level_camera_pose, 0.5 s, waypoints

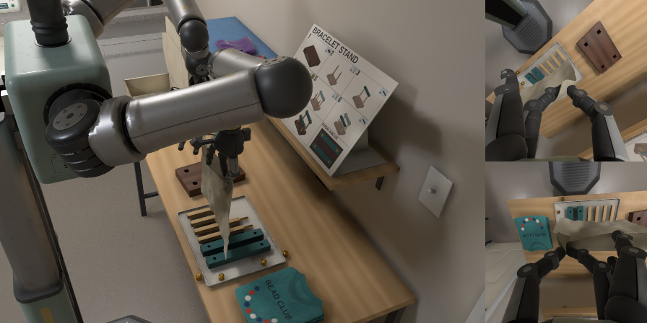R -13 747 900, -1 100 -2, -41 2 91, 0, tips 0 -10 144, 23 77 145, 0 8 146, -23 77 145. L -100 749 1102, -3 99 10, 33 -9 94, 0, tips 0 10 146, 23 -84 143, 0 -7 148, -23 -84 143. Base. Camera 1113, 2 61 79, 100 -3 0
R497687475499600498459502591000t500500500i500500500m500500500r500500500 L475687526497599510533491594000t500500500i500500500m500500500r500500500 B500500500

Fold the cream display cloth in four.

R496687474499600498459502591000t500505497i500501499m500492496r500501500 L475687525497599510533492594000t500480490i500496498m500528484r500496498
